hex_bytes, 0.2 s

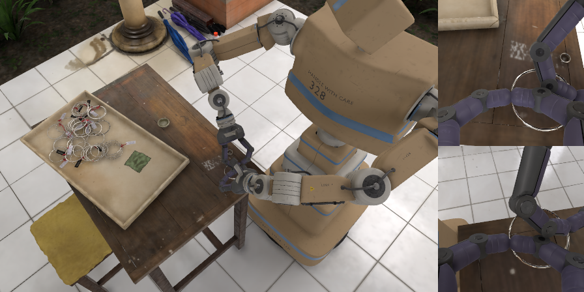R 40 968 579, 30 72 -63, -89 -4 -46, 0, tips 0 -9 130, 0 6 130. L -10 968 544, -49 68 54, 69 -8 72, 0, tips 0 7 131, 0 -6 131. Camera 1045, -3 82 57, 100 3 0

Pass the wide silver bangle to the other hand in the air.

800800800800800800FFF800800800800800800800800800800800800FFF8008B38738006E78CD
